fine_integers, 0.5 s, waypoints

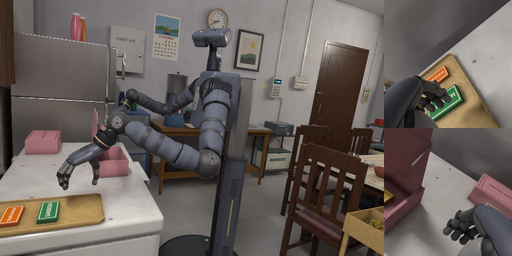R 517 -130 979, -12 22 -97, 88 47 -1, 49, tips 15 15 124, 21 79 126, 3 79 126, -13 79 122, -27 81 109. L 531 455 932, 1 0 -100, -96 -27 0, 66, tips 15 -6 124, 21 -87 125, 4 -87 126, -13 -87 122, -27 -87 109. Base. Camera 313 1218 1281, -15 -97 -19, -99 13 10
51679,-12976,97941,-15071,-24940,-1821,4861,1502,1498,12435,2123,7854,12551,348,7863,12552,-1285,7896,12174,-2722,8145,10928,53096,45474,93199,-25049,18922,-76,6589,1515,-622,12423,2142,-8707,12537,430,-8715,12564,-1275,-8747,12172,-2714,-8670,10916,0,0,0

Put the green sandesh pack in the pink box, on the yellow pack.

51691,-12994,97964,-15070,-24940,-1823,4893,1515,1474,12435,2119,7897,12551,352,7869,12548,-1283,7916,12177,-2728,8161,10926,59863,50660,90061,-25047,18918,-76,6628,1527,-608,12422,2138,-8668,12535,433,-8732,12566,-1273,-8742,12171,-2719,-8680,10914,2,0,-1
